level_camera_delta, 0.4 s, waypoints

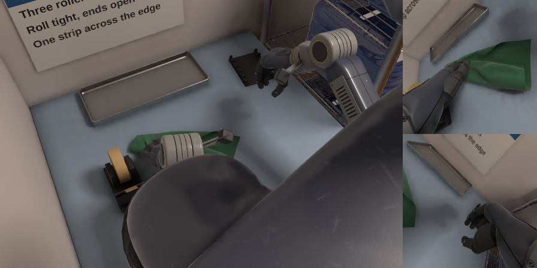R 144 703 704, -5 100 7, -61 -9 79, 24, tips 15 27 124, 24 66 125, 6 66 125, -10 40 66, -22 39 59. L -81 782 501, 4 100 -9, 43 -9 -90, 30, tips 55 -104 75, 27 -143 97, 5 -153 101, -18 -145 97, -40 -123 85. Base. Camera 1643, -3 78 62, 100 3 0

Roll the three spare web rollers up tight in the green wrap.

R500500500500500500501t500500499i500500500m500500500r500500500l501500500 L519478491508500504499t500500500m499501502r500500500l500500500 B500500500
